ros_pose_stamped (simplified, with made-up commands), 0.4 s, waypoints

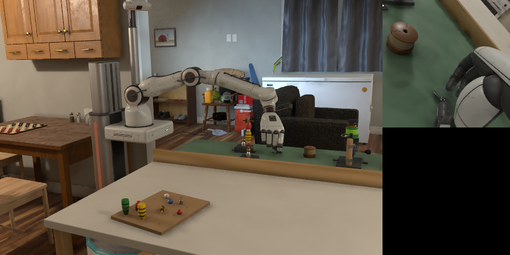R 874 1 10, 0 -1 -100, 46 -89 1, 13, tips 24 42 155, 24 92 156, 9 62 105, -14 57 94, -30 55 85. Base. Camera 1386 -1784 535, -47 86 -21, 88 47 -3
pose: {position: {x: 0.8737, y: 0.0014, z: 0.0097}, orientation: {x: 0.972, y: 0.235, z: -0.002, w: 0.003}}
gripper: {position: 0.0132}
thumb: {thumb_x: 0.0243, thumb_y: 0.0421, thumb_z: 0.1550}
index: {index_x: 0.0245, index_y: 0.0918, index_z: 0.1564}
middle: {middle_x: 0.0089, middle_y: 0.0615, middle_z: 0.1053}
ring: {ring_x: -0.0136, ring_y: 0.0572, ring_z: 0.0937}
little: {little_x: -0.0301, little_y: 0.0550, little_z: 0.0848}
base: {forward: 0.0000, left: 0.0000, turn_left: 0.000}

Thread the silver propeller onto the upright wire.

pose: {position: {x: 0.8655, y: -0.0041, z: 0.0287}, orientation: {x: 0.972, y: 0.236, z: -0.003, w: 0.003}}
gripper: {position: 0.0135}
thumb: {thumb_x: 0.0242, thumb_y: 0.0419, thumb_z: 0.1548}
index: {index_x: 0.0244, index_y: 0.0913, index_z: 0.1571}
middle: {middle_x: 0.0088, middle_y: 0.0617, middle_z: 0.1052}
ring: {ring_x: -0.0137, ring_y: 0.0572, ring_z: 0.0937}
little: {little_x: -0.0296, little_y: 0.0551, little_z: 0.0845}
base: {forward: 0.0000, left: -0.0002, turn_left: 0.000}
